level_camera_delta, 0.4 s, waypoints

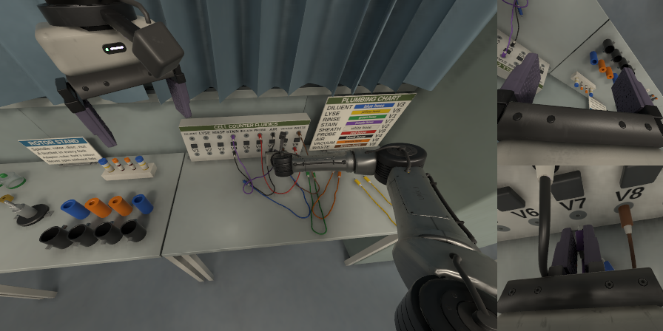R 115 541 566, -8 50 86, 100 0 9, 12. L -144 127 207, 0 100 0, -76 0 -65, 94. Base. Camera 605, 0 74 67, 100 0 0

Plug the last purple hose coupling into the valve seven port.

R499499504500500500488 L501500500500500500500 B500500500
